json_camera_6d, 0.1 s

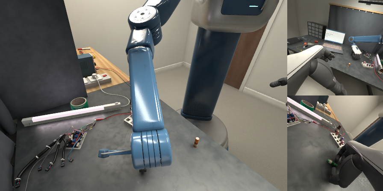R -1 238 570, -1 80 59, 7 -59 80, 16, tips 24 40 155, 25 93 157, 9 62 105, -14 57 94, -31 55 85. L 510 -8 536, -71 43 56, 35 -48 81, 136, tips 21 15 175, 30 -148 177, 6 -149 178, -18 -150 173, -40 -147 146. Camera 515, 1 -83 -56
{"right": {"position": [-0.001, 0.238, 0.570], "rotation": [-0.998, -0.050, 0.046, 0.067, -0.592, 0.803], "gripper": 0.016, "thumb": [0.024, 0.040, 0.155], "index": [0.025, 0.093, 0.157], "middle": [0.009, 0.062, 0.105], "ring": [-0.014, 0.057, 0.094], "little": [-0.031, 0.055, 0.085]}, "left": {"position": [0.510, -0.008, 0.536], "rotation": [-0.617, -0.764, -0.189, 0.346, -0.479, 0.807], "gripper": 0.136, "thumb": [0.021, 0.015, 0.175], "index": [0.030, -0.148, 0.177], "middle": [0.006, -0.149, 0.178], "ring": [-0.018, -0.150, 0.173], "little": [-0.040, -0.147, 0.146]}}

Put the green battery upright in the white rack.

{"right": {"position": [-0.001, 0.239, 0.571], "rotation": [-0.998, -0.051, 0.046, 0.067, -0.592, 0.803], "gripper": 0.016, "thumb": [0.024, 0.040, 0.155], "index": [0.024, 0.093, 0.157], "middle": [0.008, 0.062, 0.105], "ring": [-0.014, 0.057, 0.094], "little": [-0.030, 0.055, 0.085]}, "left": {"position": [0.510, -0.007, 0.536], "rotation": [-0.617, -0.764, -0.188, 0.346, -0.479, 0.807], "gripper": 0.136, "thumb": [0.021, 0.015, 0.175], "index": [0.030, -0.148, 0.177], "middle": [0.006, -0.149, 0.178], "ring": [-0.018, -0.150, 0.173], "little": [-0.040, -0.147, 0.146]}}
